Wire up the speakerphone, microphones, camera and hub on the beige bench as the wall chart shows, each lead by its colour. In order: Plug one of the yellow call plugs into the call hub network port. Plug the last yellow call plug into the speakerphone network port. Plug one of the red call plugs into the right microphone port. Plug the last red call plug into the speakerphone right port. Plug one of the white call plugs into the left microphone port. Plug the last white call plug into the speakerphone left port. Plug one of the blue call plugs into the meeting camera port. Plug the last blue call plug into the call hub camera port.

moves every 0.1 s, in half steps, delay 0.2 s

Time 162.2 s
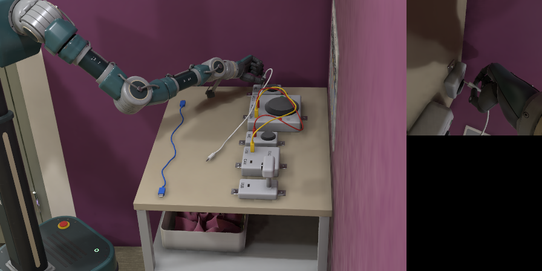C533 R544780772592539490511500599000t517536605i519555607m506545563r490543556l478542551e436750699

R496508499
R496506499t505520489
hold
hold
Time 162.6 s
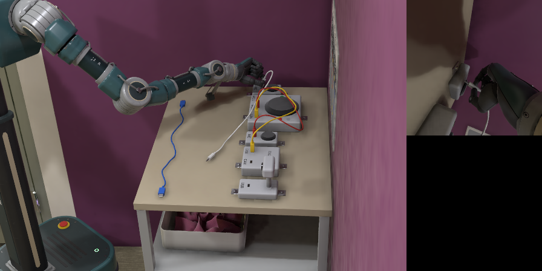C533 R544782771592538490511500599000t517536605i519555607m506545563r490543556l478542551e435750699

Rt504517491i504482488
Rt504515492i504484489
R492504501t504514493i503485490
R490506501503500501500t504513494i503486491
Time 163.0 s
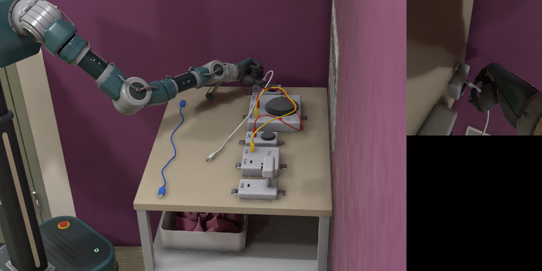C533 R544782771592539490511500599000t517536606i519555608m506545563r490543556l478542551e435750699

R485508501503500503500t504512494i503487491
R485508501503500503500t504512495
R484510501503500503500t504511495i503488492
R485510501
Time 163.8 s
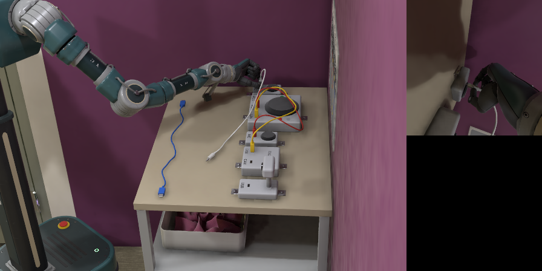C533 R541783772591541491512497599000t518535606i519555608m506545563r490543556l478542551e434752698

R494510500503500501500t503513494i503486491
R492516501507500502500t504520489i505481486
R492522501511500501500t504521488i505481485
R491526499510500499500i505480485
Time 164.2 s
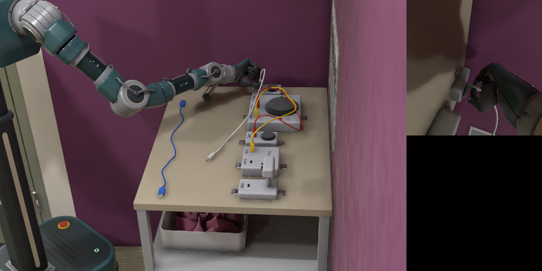C533 R541783772591541492511494599000t517535606i519555608m506545563r490543556l478542551e433752698

R491530499508500499500t505521488
R493532498507500502500
R493530498t505521486
R493522498501500502500
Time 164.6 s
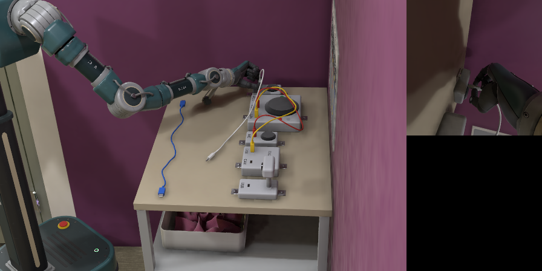C533 R541785772591540495511487598000t515536606i519556608m506545563r490543556l478542551e431754700

hold
hold
R494514500491500503500
R494506502484500503500
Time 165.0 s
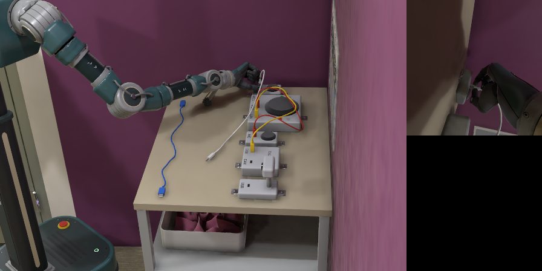C533 R541786772591540496511485598000t514536606i519556608m506545563r490543556l478542551e431754700

R496498501482500502500
R496494501484500501500
R496494501490500501500
hold
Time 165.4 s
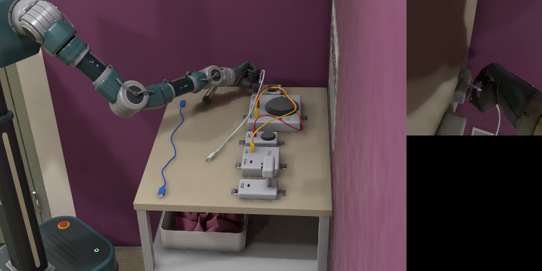C533 R541785772591541491511497599000t516536606i519556608m506545563r490543556l478542551e433752699

R494494500
hold
hold
R494504502
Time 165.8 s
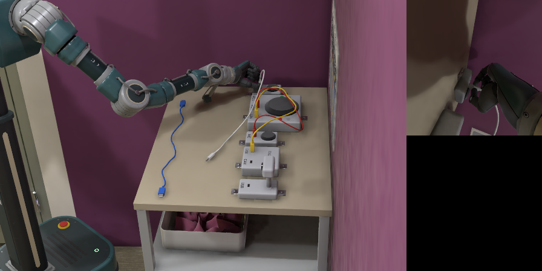C533 R541785772591541491511498599000t516536606i519556608m506545563r490543556l478542551e434752698

R494510502t503516490i504483489
R494506500t501506497i501494497
R496502499t500499500i500501500
Rt501499500
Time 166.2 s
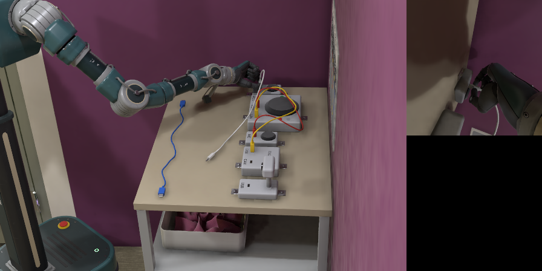C533 R540785772591541491511498599000t516536606i518556609m506545563r490543556l478542551e433752699

Rt501498500i500502500
Rt501497500i500502500
Rt500494500i499507499m500500502r500499501l500499501
Rt500494500i499507499m500499506r500499502
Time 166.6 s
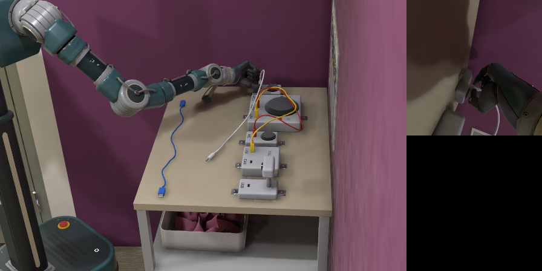C533 R540786772591541491511498599004t516533606i518559609m506545563r490543556l478542551e434752699

Rt501498500r500498506l501498505
Ri500501500m500500506r500499504l501499503
Rm500500506r500499507l501499505
Rr500499505l500499504
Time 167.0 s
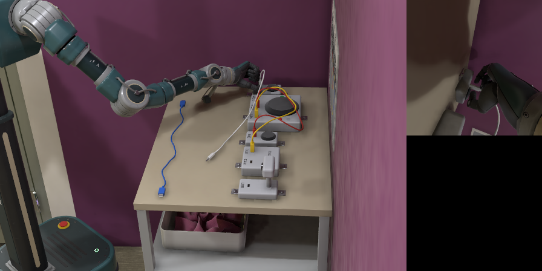C533 R540786772591541491511498599011t517529606i517565608m506544569r490541561l478540555e434752699

Rr500499503l500499504
Rm500500501r500500502
R496496499r500500501
R484492497503504501500
R469486490508510504500
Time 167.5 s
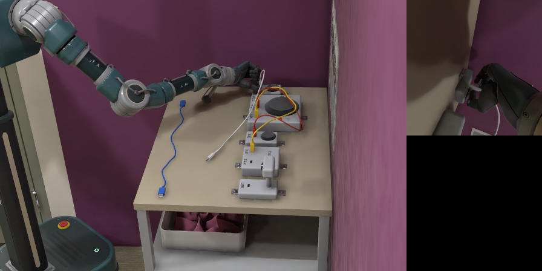C533 R540786772591541491511498599010t517529606i518565608m507543574r490540566l478539559e433752699

R457484473513522506500
R452480453518532509500t500498500i500502500
R452482434524540513500
R454482421526544514500
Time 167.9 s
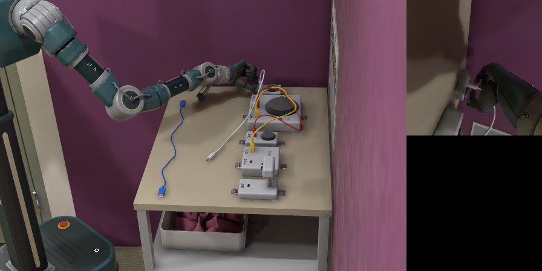C533 R534783768588546484522492597010t517529606i518565608m507543574r490540566l478539560e424760697

R455486414528546514500
R456486409526546514500
R455488408526546514500
R457488405526548514500
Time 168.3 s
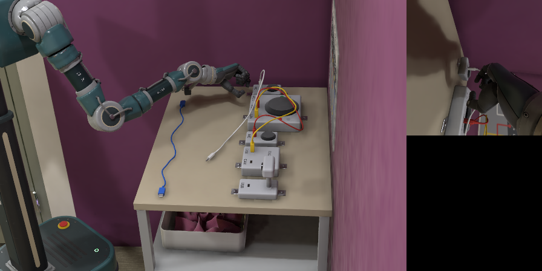C533 R525781751575559470550478584013t517527606i518567608m507543574r490540566l478539560e408769698

R458492404528548514500
R460490404528546514500
R460492404526546514500
R462492403526546514500e482504496
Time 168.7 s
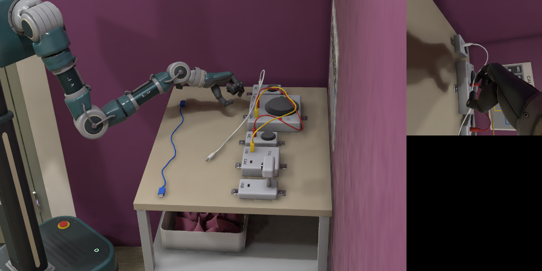C533 R516779731557573462576471557013t517527606i518567608m507543574r490540566l478539560e397773701

R463494405526546514500e489502491
R462494403528546514500e495500487
R464496407529546515500e500498481
R464496407526546514500e505496484
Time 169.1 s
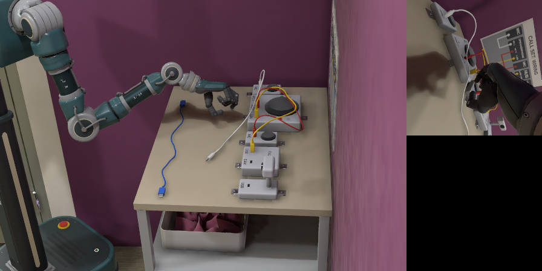C533 R508778711536585462593471524013t517527606i518567608m507543574r490540566l478539560e394774700

R466498408526546514500
R465502411528544514500
R466506414529544515500
R469510417529544515500
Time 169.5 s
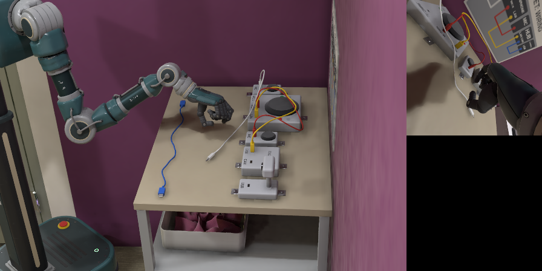C533 R501779694518594470597478493013t517527606i518567608m507543574r490540566l478539560e394773698

R475512433524540513500
R480514448518534511500
R486516467513524508500
R490520478508514506500
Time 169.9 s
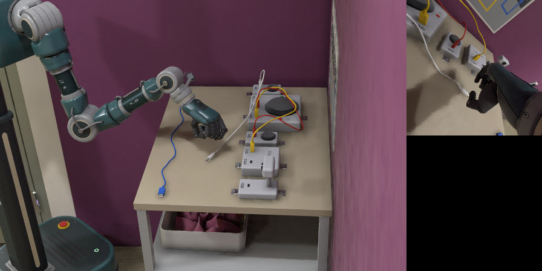C533 R494781677501599488591495458013t517527606i518567608m507543574r490540566l478539560e398773701

R494514489503506501500
R497506497500502500500
hold
hold
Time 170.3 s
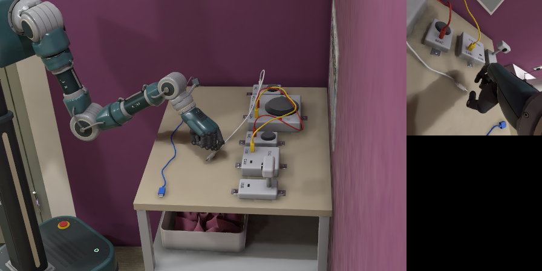C533 R492785673497600494586500450013t517527606i518567608m507543574r490540566l478539560e399773701

hold
R503508508
R509518514500502500500
R511532519501504497500
R513538519501506497500
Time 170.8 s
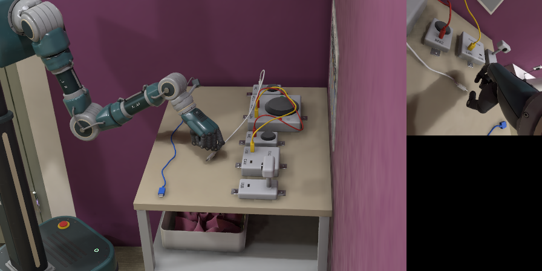C533 R493786674496600494586500449013t517527606i518567608m507543574r490540566l478539560e399773702

R507538514
R505530507
R499522503
R498514501
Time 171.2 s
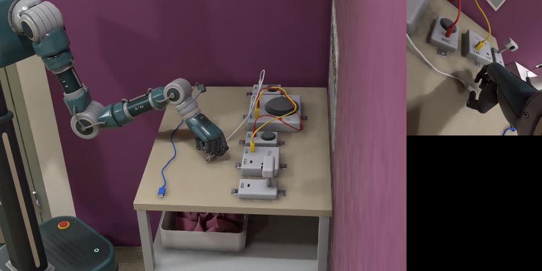C533 R496794677497600495585500447013t517527606i518567608m507543574r490540566l478539560e398773705

R498508501
hold
hold
Rt500503500i500498500
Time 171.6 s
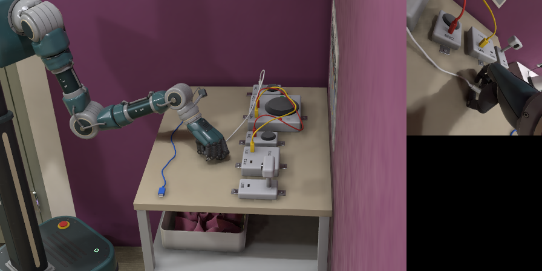C533 R496796677497600495584499447013t517527606i518566607m507543574r490540566l478539560e398773706

Rt500505500i500496500
R496500501500502500500i500496501
Ri500496501
Ri500496501
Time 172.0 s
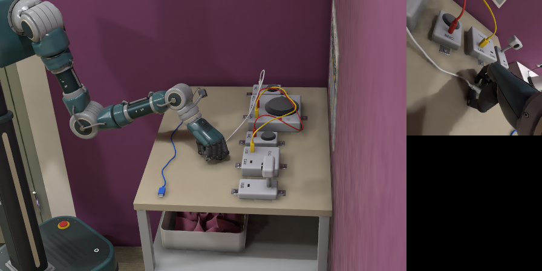C533 R496796677497600495584499446007t517531606i518563607m507543574r490540566l478539560e398773706

Rt500502500i500495500
Rt500502500i500495500
Rt500503500i500495500
Rt500499500i500499500
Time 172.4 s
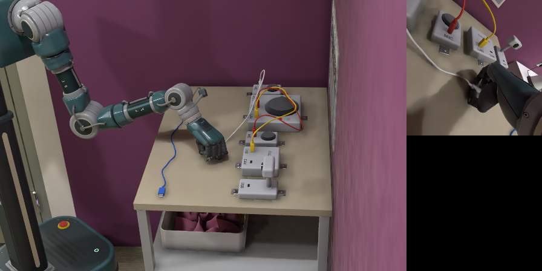C533 R496796677497600494584499446002t517533606i518558607m507543574r490540566l478539560e398773706

Rt500501499i500498499m500500499r500500499l501500499
Rt501504497i501496497m500500497r500500497l501500497
Rt501506497
Rt501506498i501495498m500500497r500500497l501500497
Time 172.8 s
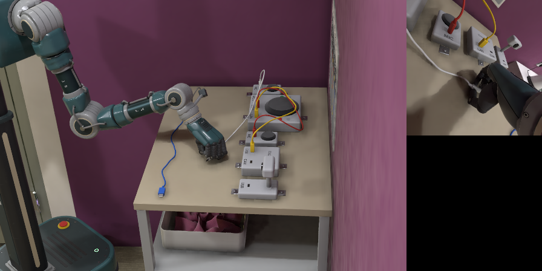C533 R496796677497600495584499446001t517534606i519557607m507544573r490540565l479539558e398773706

Rm500500497r500500497l501501497
Rm500500497
Ri501494498m500500497r500500497l500500498
Rm500500497l500500498
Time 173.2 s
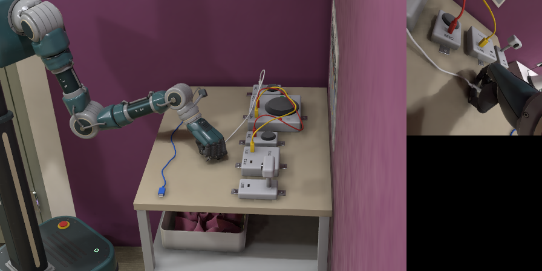C533 R496796677497600495584499446000t518535606i519557607m507544569r490540561l479540555e398773706

R498498501t500508496i501492497m500500497r500501497
R500484506502502495500t502515492i503487492m500501498l500501499
R503468516505508490500t503521487i504481487m500501498
R507456533510516480500r500501499l500501499
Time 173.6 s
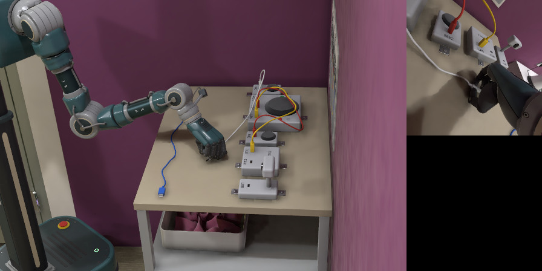C533 R496796678497600495584499446000t517535606i519556608m507544565r490541558l479540553e398773706

R513454549512522473500t503520488i505480486l500501499e498500543
R518456564514526468500m500500499r500501499e491502529
R523460572515528465500l500501499e487504506
R525466578517530464500e487504494
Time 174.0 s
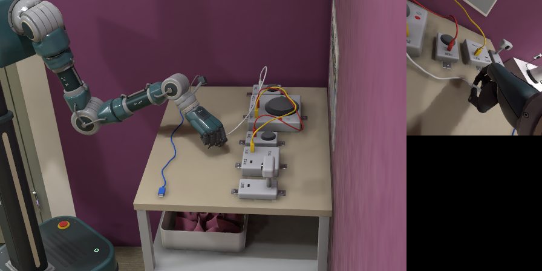C533 R499787686513599501576491435000t518536605i519556608m507545564r490542557l478541551e398774712

R526468580517530462500r499501499e493502492
R529470583517530462500e500500494
R528474586519528462500e509498497
R528478586519528462500e518496498
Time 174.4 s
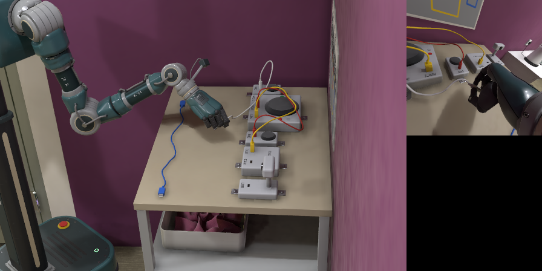C533 R506780704542591508554482418000t518536605i519556608m507545563r490543556l478542551e395774713

R528480586519530462500e530492500
R530480587517530462500e541488503
R532482586517528462500e549482508
R531486583519528464500e554480522
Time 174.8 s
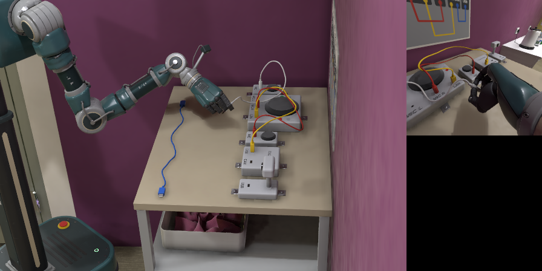C533 R513775722565575507531482407000t518536605i519556608m507545563r490543556l478542551e401773713

R530490581519530464500e550476542
R532494580519530462500e554472553
R532498576517528464500e551466563
R529502560517524469500e542466562
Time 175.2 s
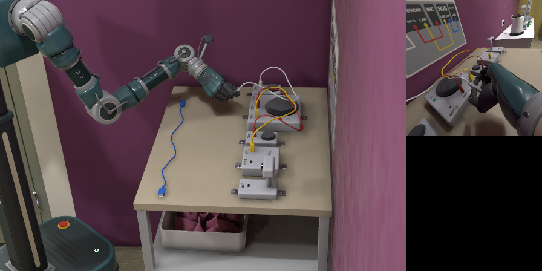C533 R521772739583555499506489401000t518536605i519556608m507545563r490543556l478542551e411768721

R523508547514520474500
R519512530509512482500
R514514516505506490500
R506510504502502495500
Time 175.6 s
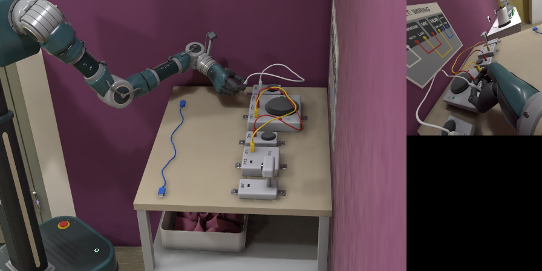C533 R527773748591540490490498400000t518536605i519556608m507545563r490543556l478542551e417763730

hold
R497498499500500500500
hold
R498498501t503519489i505480485
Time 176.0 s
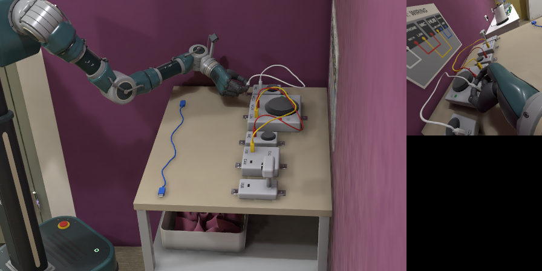C533 R529775749592537489489500401000t518536605i519556608m507545563r490543556l478542551e420761733

hold
hold
hold
hold
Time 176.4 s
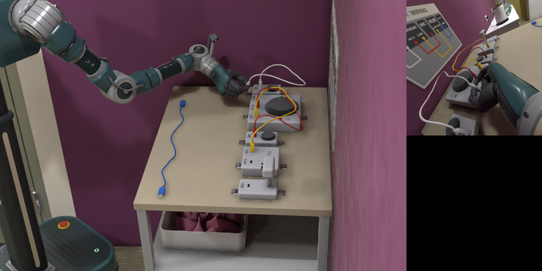C533 R529775750592538489488500401000t518536605i519556608m507545563r490543556l478542551e420760733

hold
hold
R509500497
R523502494
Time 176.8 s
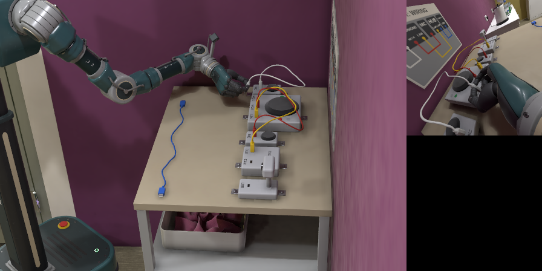C533 R529775750592538489489500401000t518536605i519556608m507545563r490543556l478542551e420760733

R537502491502502499500
R544504491
R540506493502500499500
R530508494504500499500
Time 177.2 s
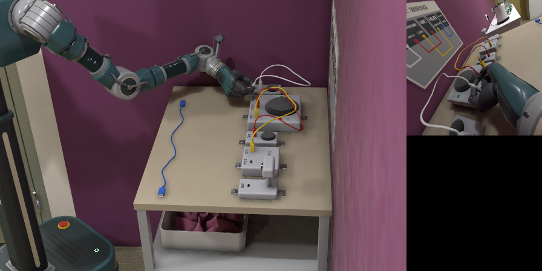C533 R535776748592538489488501401000t518536605i519556608m507545563r490543556l478542551e423758735

R516508497
R506508498
R500508500
R498508501
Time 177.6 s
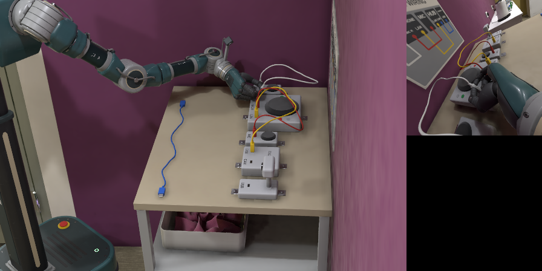C533 R541778747592537489487502401000t518536605i519556608m507545563r490543556l478542551e429752737

R496508499i505480484
R496506499
hold
hold
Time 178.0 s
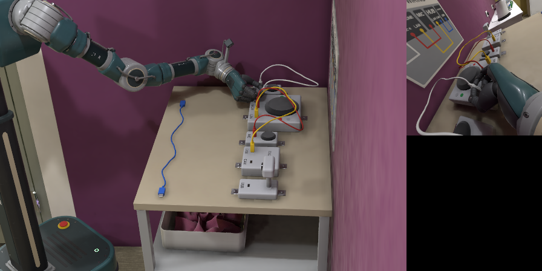C533 R541780747592537489487502401000t518536605i519556608m507545563r489543556l478542551e430751737

hold
R494504500t502516492i504482486
R490504501498500507500t502514494i504483488
R485506501497500516500t501513495i503484489
R482508502497500522500t501512495i503485489
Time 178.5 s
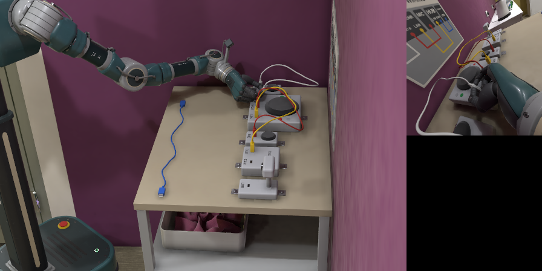C533 R541780747592537489487502401000t518536605i519556608m507545563r489543556l478542551e430751737

R480508503495500523500t501512495i503486490
R480510503495502523500t501511495
R482510504495502523500t500511495
R487506505i503487490
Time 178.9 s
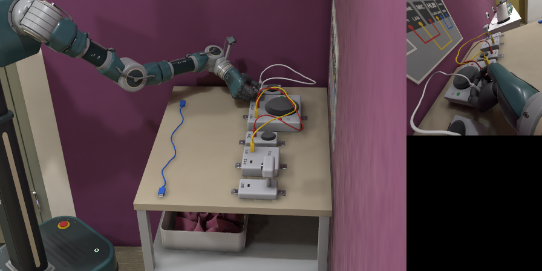C533 R539780747587548488487498401000t519535606i519556608m507545563r489543556l478542551e429752738

R491504503500500506500
Rt500511495
hold
hold
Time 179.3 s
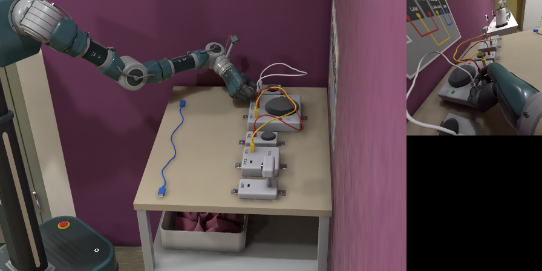C533 R537782747581556487487495401001t519535607i519556608m507545563r489543556l478542551e429751739

hold
R492508503496500501500t500513494i503485489
R492512503t501520489i505480484
R492518503494500502500t501521488i505479483
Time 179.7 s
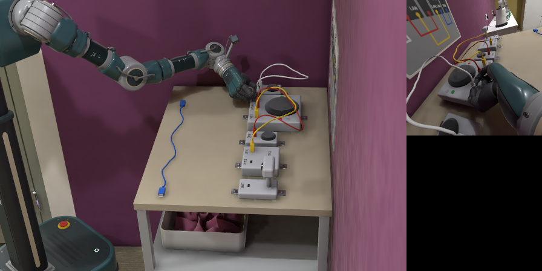C533 R537782747581556486487495401001t519535607i519556608m507545563r489543556l478542551e429751739

R493524505494498502500
R493528505494498502500
R491528505495500504500
R491526505
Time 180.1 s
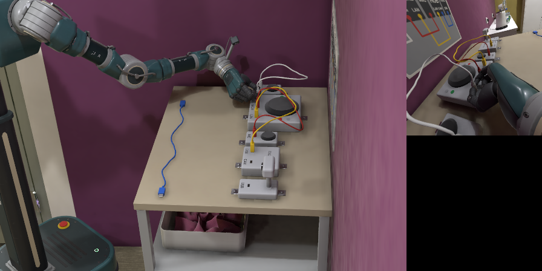C533 R537783747582555484487491401000t521536606i519557608m507545563r489543556l478542551e430749740

Rt499521487i504480486
hold
R491518503
hold
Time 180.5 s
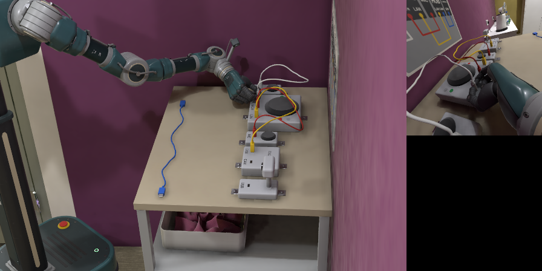C533 R537784747581556483487489402000t522537606i519557608m507545563r489543556l478542551e431748741

R491512503503498501500
R491506503507498502500
R492500503511500501500
R492492501510500499500
